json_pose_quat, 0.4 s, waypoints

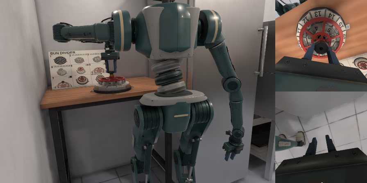R 77 -428 442, 24 2 -97, 7 -100 0, 30. L 385 249 1003, 0 0 -100, 43 90 0, 41. Base. Camera -830 315 1131, 96 -18 -22, -20 -98 -4
{"right": {"position": [0.077, -0.428, 0.442], "rotation": [0.006, -0.992, -0.034, -0.123], "gripper": 0.030}, "left": {"position": [0.385, 0.249, 1.003], "rotation": [0.000, 0.218, 0.976, -0.002], "gripper": 0.041}, "base": [0.000, 0.000, 0.000]}

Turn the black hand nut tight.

{"left": {"rotation": [0.000, 0.242, 0.970, -0.002], "gripper": 0.054}}
